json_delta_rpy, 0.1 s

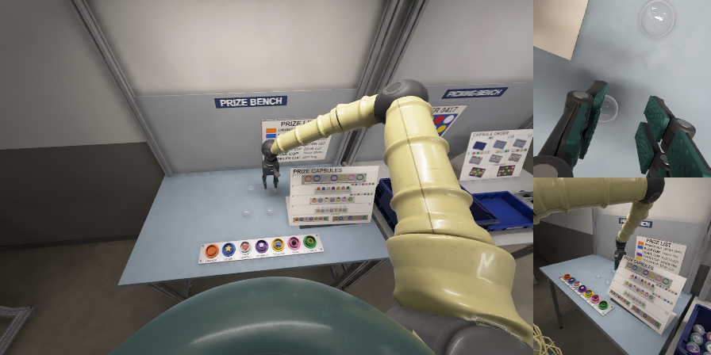R 777 -143 107, -1 0 -100, 3 100 0, 42. Base. Camera 130 -14 827, 69 -12 -71, -17 -99 0

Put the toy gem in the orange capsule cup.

{"arm": {"position": {"x": 20.9, "y": -17.6, "z": -0.4}, "rotation": {"roll": 0.1, "pitch": 0.1, "yaw": 0.4}}}
